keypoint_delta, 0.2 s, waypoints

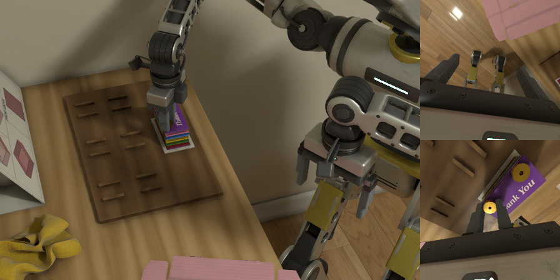R -84 1076 1212, 0 100 0, 35 0 94, 23. L 221 891 822, 0 100 0, -77 0 63, 110. Base. Camera 1159, 1 68 73, 100 -1 0

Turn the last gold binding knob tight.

R500500500486500516514500484 L500500500 B500500500
